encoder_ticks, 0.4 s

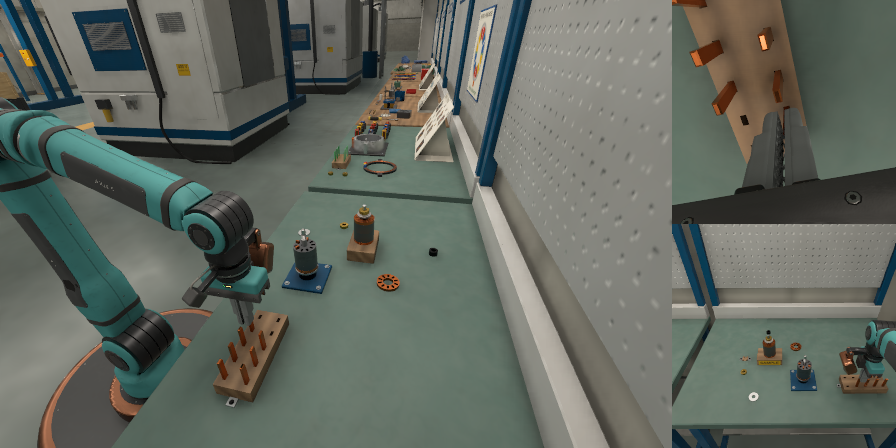R joints -5 -17 124 0 73 -97, 470 39 83, 0 0 -100, -98 -21 0, 4. Camera 829 -254 555, -38 76 -52, 90 43 -3
1987,1858,3453,2049,2882,944,4

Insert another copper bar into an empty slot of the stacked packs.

1974,1849,3398,2050,2943,941,0
